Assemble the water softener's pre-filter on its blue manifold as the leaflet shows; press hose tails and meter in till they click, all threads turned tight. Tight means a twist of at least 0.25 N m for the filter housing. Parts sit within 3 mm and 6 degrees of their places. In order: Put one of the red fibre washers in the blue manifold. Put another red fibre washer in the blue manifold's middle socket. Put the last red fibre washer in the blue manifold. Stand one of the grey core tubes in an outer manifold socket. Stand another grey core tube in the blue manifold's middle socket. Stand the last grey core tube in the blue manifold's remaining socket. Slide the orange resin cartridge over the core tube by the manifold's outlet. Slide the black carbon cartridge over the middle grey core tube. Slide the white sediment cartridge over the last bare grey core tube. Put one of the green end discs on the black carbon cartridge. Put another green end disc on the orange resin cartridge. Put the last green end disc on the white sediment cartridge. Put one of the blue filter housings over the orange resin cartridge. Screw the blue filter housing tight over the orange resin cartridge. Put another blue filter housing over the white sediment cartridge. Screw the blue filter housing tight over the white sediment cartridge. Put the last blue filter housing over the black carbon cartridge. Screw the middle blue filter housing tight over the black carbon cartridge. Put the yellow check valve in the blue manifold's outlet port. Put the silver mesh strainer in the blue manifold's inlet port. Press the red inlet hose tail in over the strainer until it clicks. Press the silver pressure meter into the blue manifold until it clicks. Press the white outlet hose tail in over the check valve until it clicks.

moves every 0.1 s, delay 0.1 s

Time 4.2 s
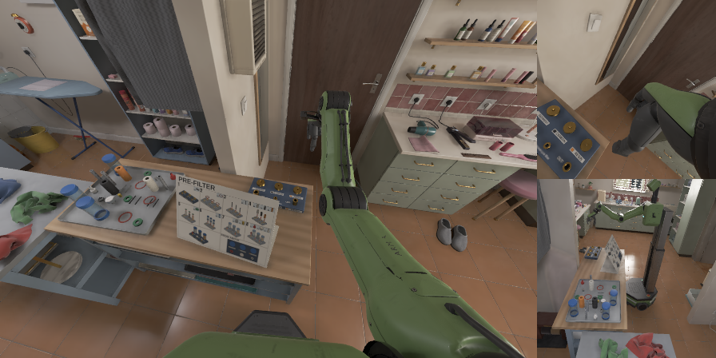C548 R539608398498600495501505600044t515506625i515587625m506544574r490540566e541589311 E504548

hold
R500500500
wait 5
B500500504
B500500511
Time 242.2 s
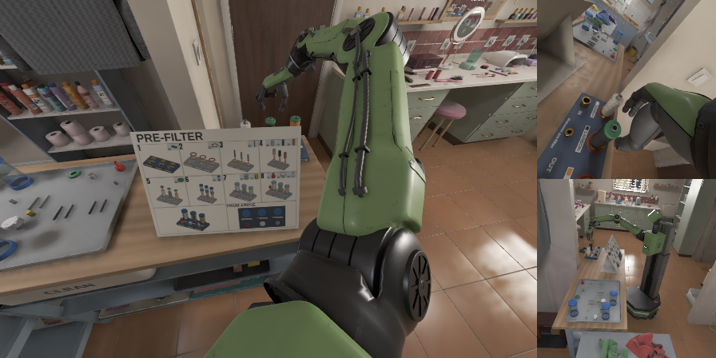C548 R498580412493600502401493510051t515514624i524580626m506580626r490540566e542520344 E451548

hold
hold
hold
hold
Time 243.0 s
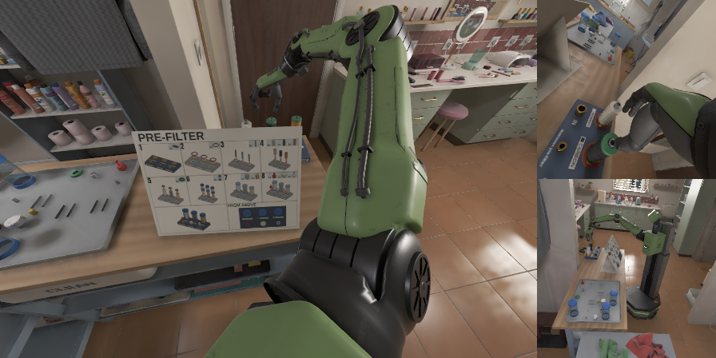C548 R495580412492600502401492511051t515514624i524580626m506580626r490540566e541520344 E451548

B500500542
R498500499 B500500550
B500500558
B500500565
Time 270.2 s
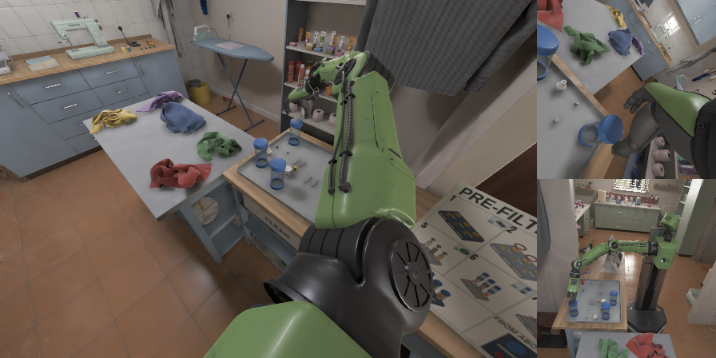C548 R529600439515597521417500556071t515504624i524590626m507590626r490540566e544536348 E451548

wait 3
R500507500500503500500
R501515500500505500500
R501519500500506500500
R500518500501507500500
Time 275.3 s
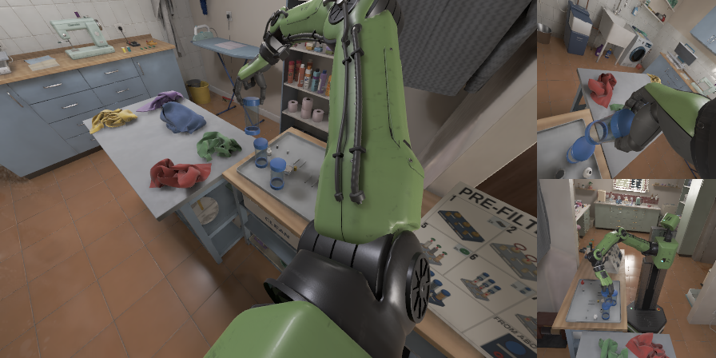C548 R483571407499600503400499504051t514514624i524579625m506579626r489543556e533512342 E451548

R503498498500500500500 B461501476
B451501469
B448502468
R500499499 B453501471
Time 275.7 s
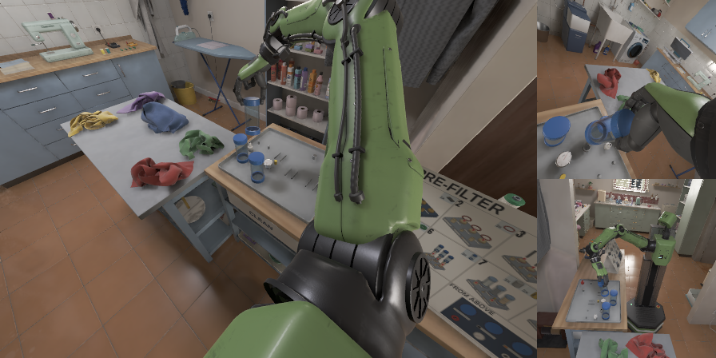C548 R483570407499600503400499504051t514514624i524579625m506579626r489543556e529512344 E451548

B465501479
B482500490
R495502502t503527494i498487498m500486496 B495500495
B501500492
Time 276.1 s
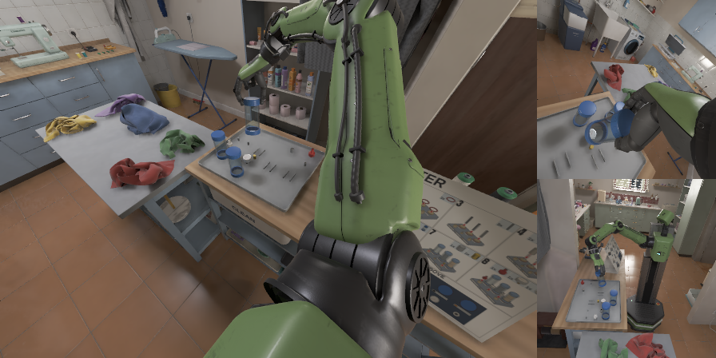C548 R482570407499600503400499504051t514514624i524579625m506579625r489543556e533512342 E451548

B501500482
B500500471
R504498499 B500500462
B500500454
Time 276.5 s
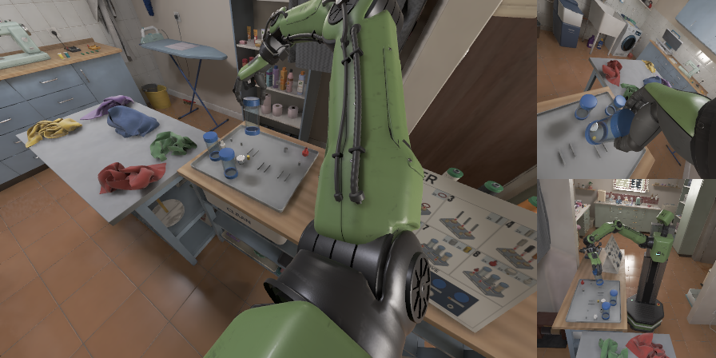C548 R483571407499600503400499504051t515514624i524579625m506579625r489543556e531512342 E451548

R500500500 B500500447
R500500500 B500500440
B500500434
B500500429
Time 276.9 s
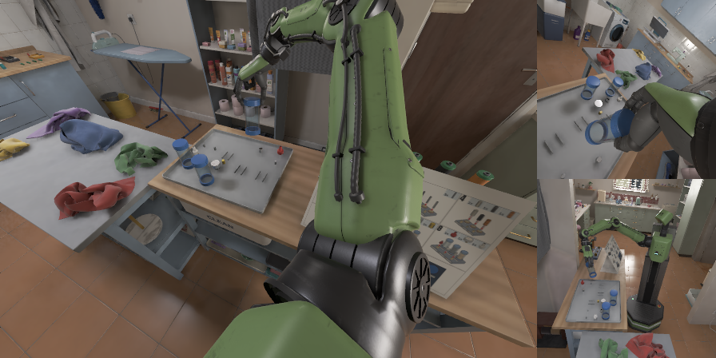C548 R483571407499600503400499504051t515514624i524579625m506579625r489543556e533512342 E451548

R501499500 B500500424
B500500421
B500500418
B500500416
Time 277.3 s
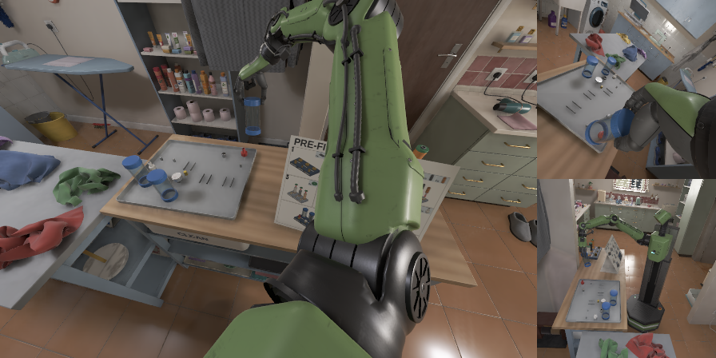C548 R483571407499600503400499504051t515514624i524579625m506579625r489543556e530512343 E451548

Rt501527495 B500500416
B500500416
B500500418
B500500420
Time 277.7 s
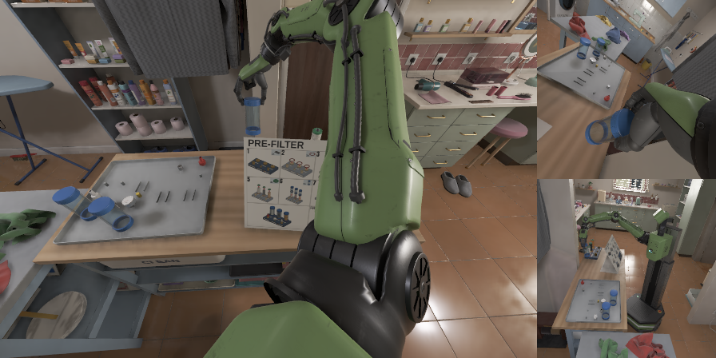C548 R483571407499600503400499504051t515513624i524579625m506579625r489543556e533512342 E451548

B500500424
B500500428
B500500433
R499499499 B500500439
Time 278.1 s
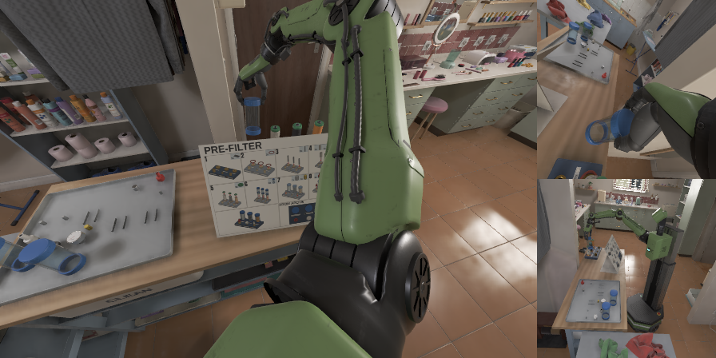C548 R483571407499600503400499504051t515513624i524579625m506579625r489543556e530512343 E451548

B500500446
B500500454
B500500462
R498499499 B500500471
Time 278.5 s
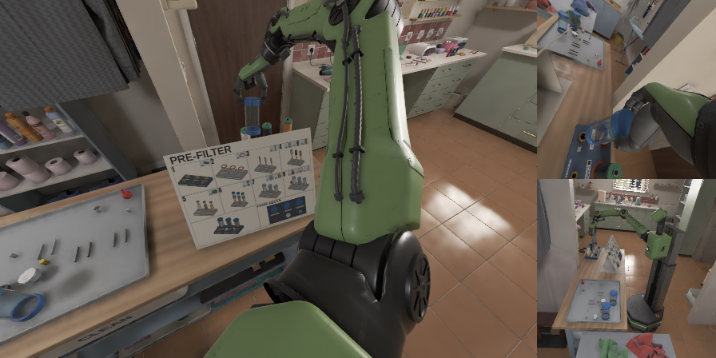C548 R483571407499600503400499504051t515513624i524579625m506579625r489543556e532512342 E451548

B500500480
B500500489
R498500499
hold
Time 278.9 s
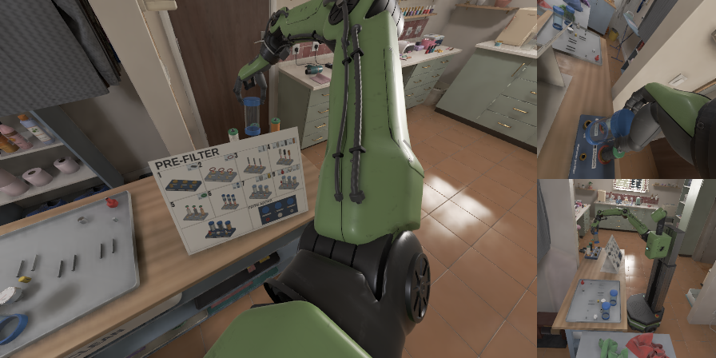C548 R483571407499600503400499504051t515513624i524579625m506579625r489543556e533512342 E451548

hold
R500499500
hold
Rt500527494
hold
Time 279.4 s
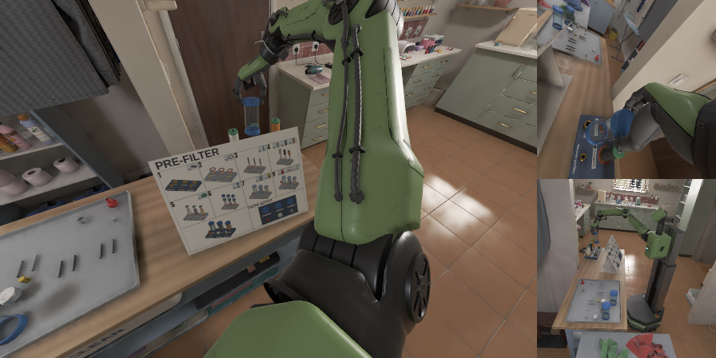C548 R483571407499600503400499504051t515513624i524579625m506579625r489543556e533512342 E451548

hold
R508499511502503500500
R516498523504507500500
R524498533506509499500
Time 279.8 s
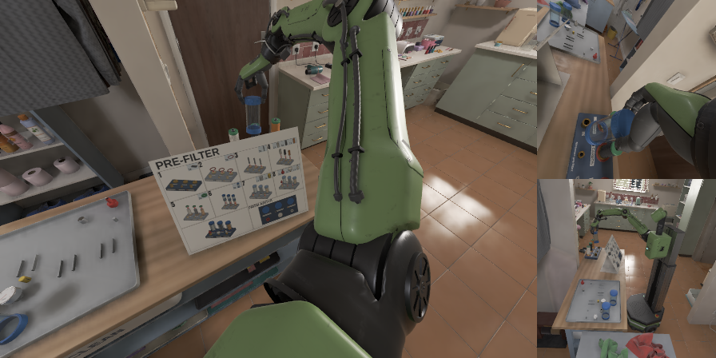C548 R485570410499600505400499507051t514514624i524579625m506579625r489543556e533512342 E451548

R528497537508510499500
R530496537510511498500
R530496535510511498500
R526499530509510498500
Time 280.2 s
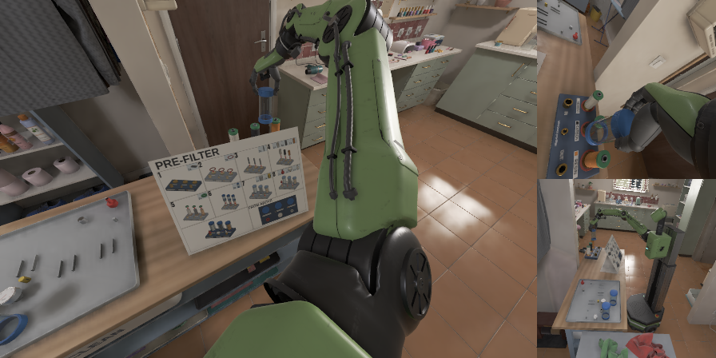C548 R498569427503598518403499524051t514514624i524579625m506579625r489543556e533519345 E451548

R521502523507508497500
R513507515505505497500
R506511508t503527495
R502508503501501499500
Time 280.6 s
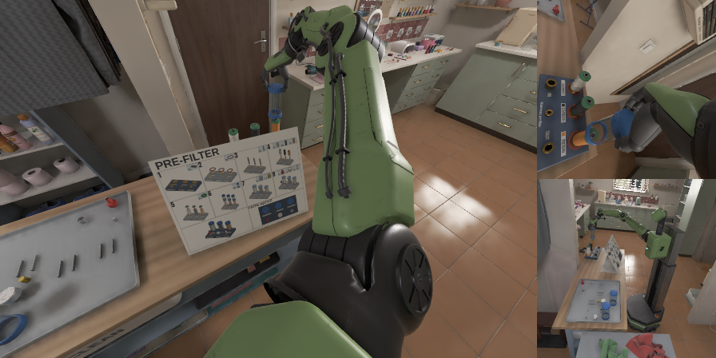C548 R505571434508597524405500531051t514514624i524579625m506579625r489543556e533522346 E451548

R501503501
R500500500
hold
hold
hold
hold
R500499500
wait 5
R500501499
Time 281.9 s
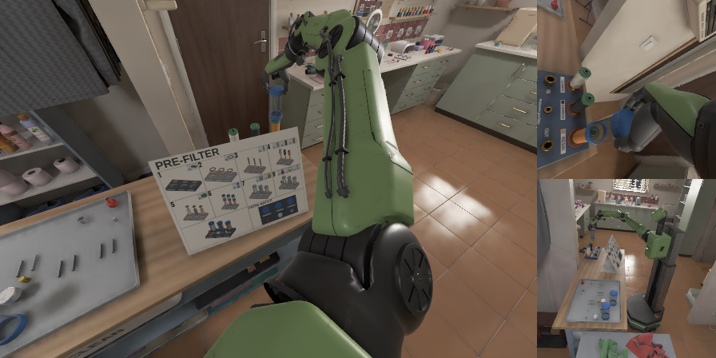C548 R505573435509597524405500532051t515514624i524579625m506579625r489543556e533523347 E451548

R500504499
R500505500
R500505500
R500505499
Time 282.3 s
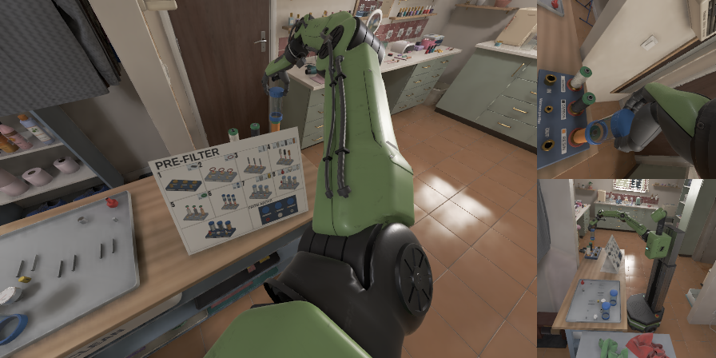C548 R505575435508597524405500532051t515514624i524579625m506579625r489543556e534524347 E451548

R500504499
R500502500
hold
hold
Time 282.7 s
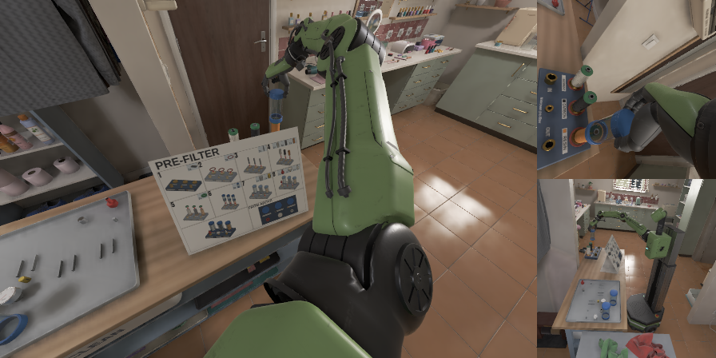C548 R506576435508597524405500532051t515514624i524579625m506579625r489543556e534524347 E451548

hold
R499509500500501500500
R499518500500502500500
R500523500500502500500
R500522500500503501500
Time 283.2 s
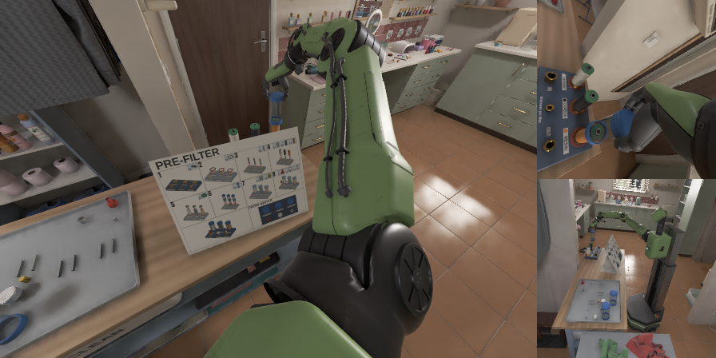C548 R505581435509597524406500534051t515514624i524579625m506579625r489543556e535525347 E451548

R500522500500504501500
R500522500500504500500
R499523500500505500500
R499523500500505500500
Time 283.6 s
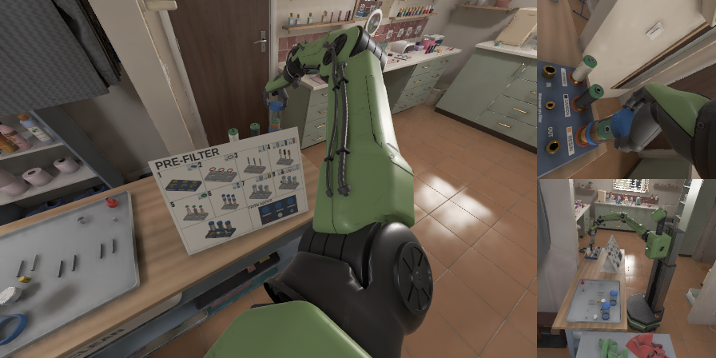C548 R505590435510597524408500538051t515514624i524579625m506579625r489543556e536527347 E451548

R500520500500505500500
R500518500500505500500
R500514500500505500500
R499510500500504500500
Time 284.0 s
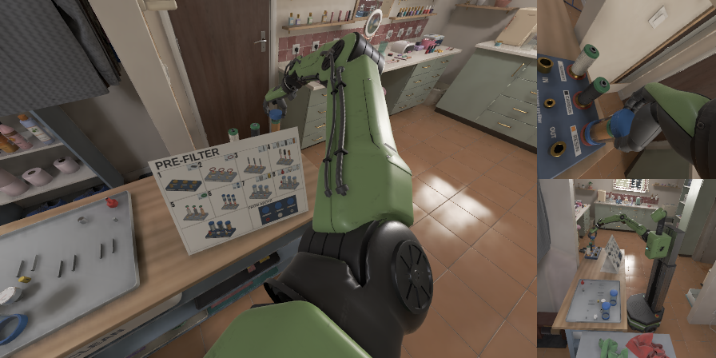C548 R505599435512597523411500545051t515514624i524579625m506579625r489543556e536529348 E451548

R499506499
hold
hold
hold
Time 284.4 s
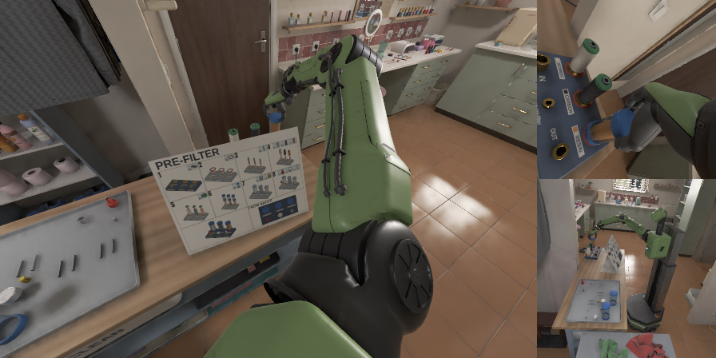C548 R505602435513597523413500548051t514514624i523579625m506579625r489543556e536529348 E451548

R501500500498504502500
R501500501495509503500
R501500501493513505500
R501500501492515506500
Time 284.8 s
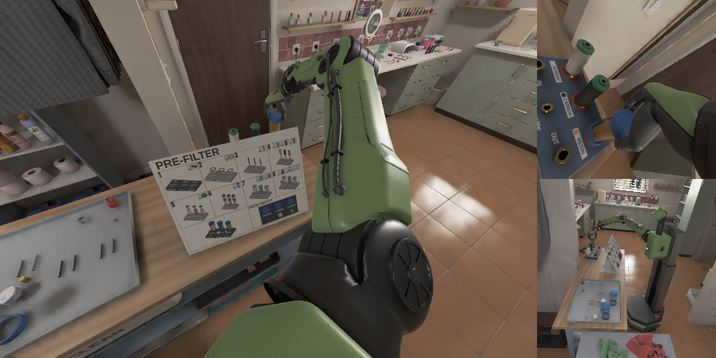C548 R505602435511598517417500556051t514514624i524579625m506579625r489543556e535530349 E451548

R501500502492516506500
R501500501492515506500
R502500501493516507500
R502500501493516508500
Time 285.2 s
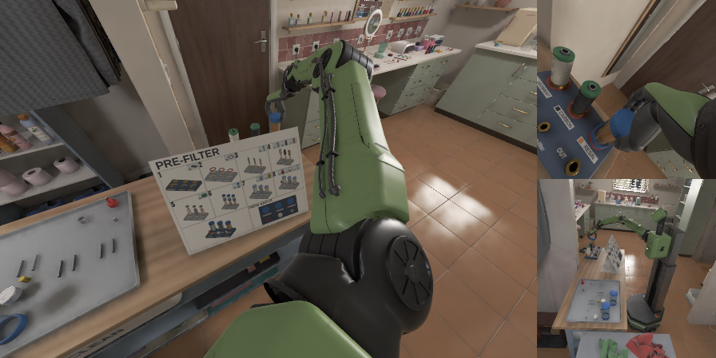C548 R505602435503600502434500575051t514514624i524579625m506579625r489543556e533532349 E451548

R502500501494516509500
R502500500494515509500
R502500500495512508500m501487498
R502501500497510506500
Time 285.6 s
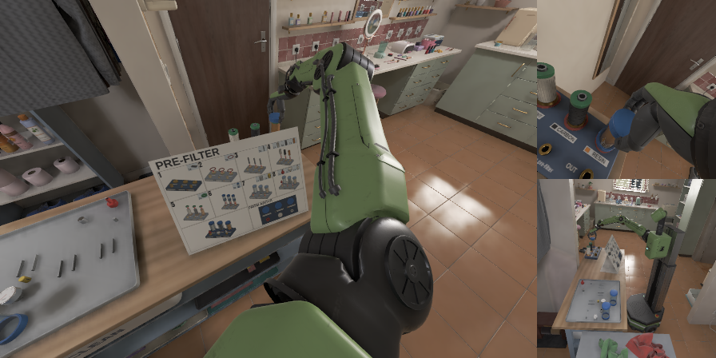C548 R506602435492600495449500586051t514514624i524579625m506579624r489543556e534532349 E451548

R502501500497508505500
R502500499497507505500
hold
hold
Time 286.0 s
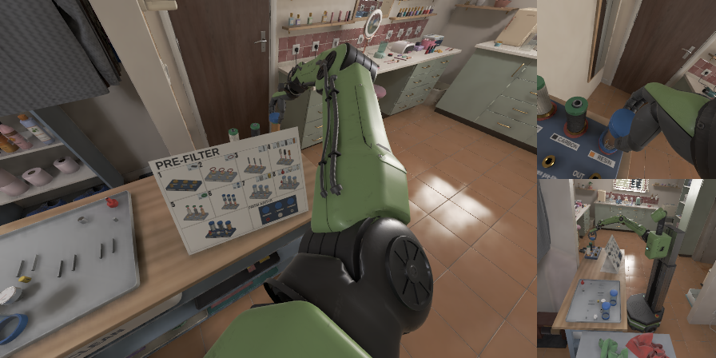C548 R506602435484598493459500591051t514514624i524579625m507579625r489543556e536532349 E451548

R500501499t502521497i498490499m499490499
Rt500507500i499497500m500496500
Rt500499500i500501500m500501500
Rt500498500i500502500m501502500
Rt500497500i500503500m500503500
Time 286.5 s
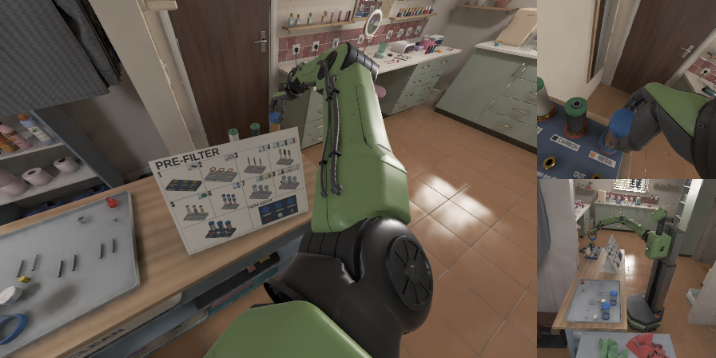C548 R506602435484598493459500591054t514512625i524581626m507581625r489543556e536532349 E451548

Rt500496500i500504500m500503500
R500499500t500490500i500510500m499510500r500498504
Rt501492500i500507500m499508500r500499505
Rt501495500m499504501r501499505
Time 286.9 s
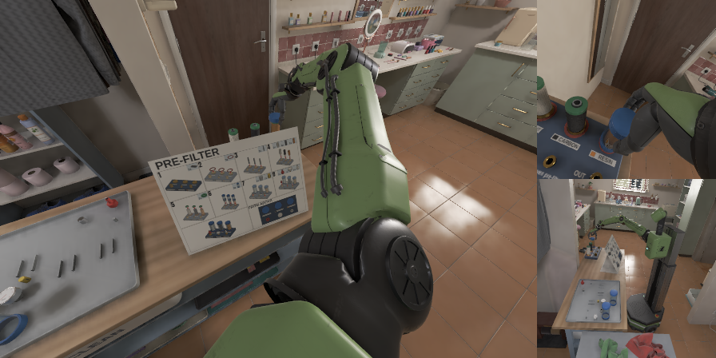C548 R506602435484598493459500591072t514504625i524590626m507590625r489541559e536532349 E451548

Rt501499500r501499506
hold
Rt500501500r500499504
hold
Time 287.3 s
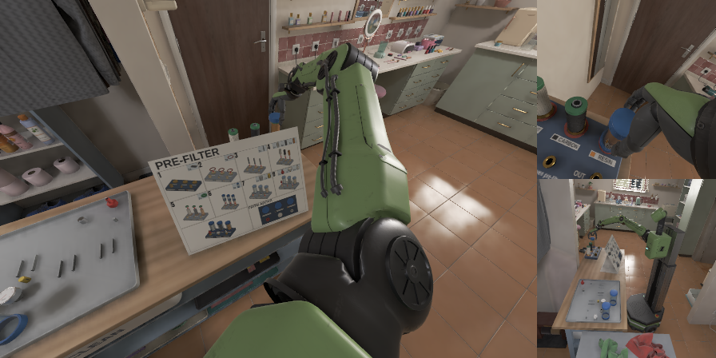C548 R506602435484598493459500591073t515503625i524591626m506590626r490540565e536532349 E451548

hold
R499499500502495498500t500497500i500503500m500503500
R498497499504490495500e498498500
R498496499505487492500
R498496499505486491500
